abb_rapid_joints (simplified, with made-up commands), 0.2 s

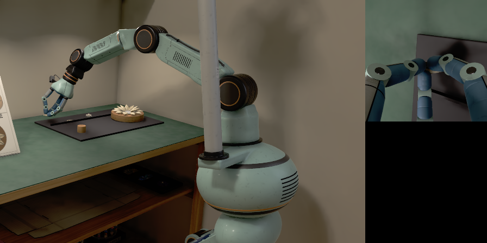R joints -9 53 53 30 48 110, 694 219 50, 25 44 -86, -40 -76 -51, 6, tips 0 -9 145, 11 4 146, -11 4 146. Torso joints 188. Base. Camera -804 1252 518, 60 -76 -25, -77 -63 9
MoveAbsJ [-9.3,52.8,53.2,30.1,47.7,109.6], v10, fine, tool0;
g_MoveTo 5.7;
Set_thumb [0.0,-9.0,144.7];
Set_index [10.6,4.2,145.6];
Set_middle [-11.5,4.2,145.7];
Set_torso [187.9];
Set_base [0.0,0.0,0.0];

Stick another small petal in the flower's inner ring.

MoveAbsJ [-10.8,45.0,69.0,31.7,38.4,110.7], v400, fine, tool0;
g_MoveTo 0.0;
Set_thumb [0.0,-8.7,144.6];
Set_index [5.7,3.6,143.6];
Set_middle [-6.4,3.5,143.6];
Set_base [-0.2,0.0,0.0];
